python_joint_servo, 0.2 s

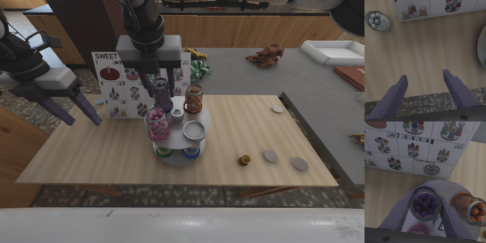R joints 115 1 -96 83 -78 86 81, 459 68 238, 24 0 -97, 0 -100 0, 56. L joints 125 68 -113 118 -75 93 48, 381 315 189, 0 0 -100, 0 -100 0, 76. Torso joints 355. Base. Head 0 53. Camera 144 0 496, 60 0 -80, 0 -100 0
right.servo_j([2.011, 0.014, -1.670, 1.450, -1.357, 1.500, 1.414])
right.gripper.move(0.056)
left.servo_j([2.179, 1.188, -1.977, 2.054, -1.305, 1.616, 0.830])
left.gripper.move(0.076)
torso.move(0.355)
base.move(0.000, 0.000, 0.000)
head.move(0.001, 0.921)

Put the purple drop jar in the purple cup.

right.servo_j([1.999, 0.017, -1.691, 1.474, -1.369, 1.474, 1.431])
right.gripper.move(0.046)
left.servo_j([2.179, 1.189, -1.977, 2.055, -1.305, 1.616, 0.830])
